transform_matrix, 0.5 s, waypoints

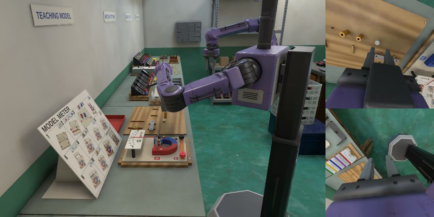R 420 -245 244, 0 0 -100, -97 -22 0, 35. L 492 195 90, -1 0 -100, -61 79 1, 30. Base. Camera -219 1217 558, 54 -77 -35, -82 -57 -2
right matrix: 0.224 -0.975 0.003 0.420 -0.975 -0.224 0.002 -0.245 -0.002 -0.004 -1.000 0.244; gripper: 0.035
left matrix: -0.789 -0.615 -0.009 0.492 -0.615 0.789 0.004 0.195 0.005 0.008 -1.000 0.090; gripper: 0.030
base: 0.000 0.000 0.000

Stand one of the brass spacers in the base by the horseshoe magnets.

right matrix: 0.232 -0.973 0.003 0.420 -0.973 -0.232 -0.001 -0.245 0.002 -0.003 -1.000 0.244
left matrix: -0.783 -0.621 0.001 0.528 -0.621 0.783 0.000 0.131 -0.001 -0.001 -1.000 0.068
